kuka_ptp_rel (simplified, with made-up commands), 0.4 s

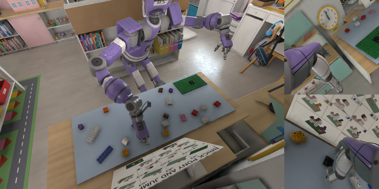R joints 110 77 -95 88 58 -44 51, 554 -497 22, 0 0 -100, 91 -41 0, 29, tips 16 16 107, 16 77 107, 6 43 74, -10 40 66. L joints 65 69 -15 115 77 -77 5, 500 311 162, 0 0 -100, -90 43 0, 71, tips 15 12 123, 15 -104 124, 6 -44 74, -10 -41 66. Torso joints 327. Base. Camera 789 -665 753, -51 38 -77, 65 76 -5

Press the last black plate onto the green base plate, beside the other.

R: PTP_REL {A1 -0.98, A2 -0.95, A3 -0.17, A4 -0.44, A5 -1.66, A6 0.10, A7 1.94}
R: GRIP(28.4)
L: GRIP(71.2)
